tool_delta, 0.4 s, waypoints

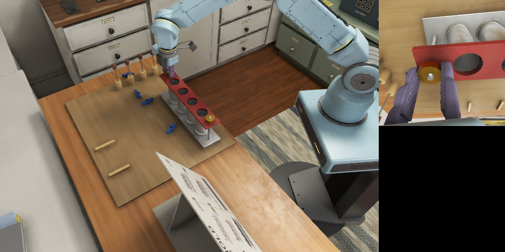R -81 709 851, 0 100 0, 64 0 -77, 28. Camera 1703, -1 76 65, 100 2 0

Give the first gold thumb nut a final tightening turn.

R489494500500500599492
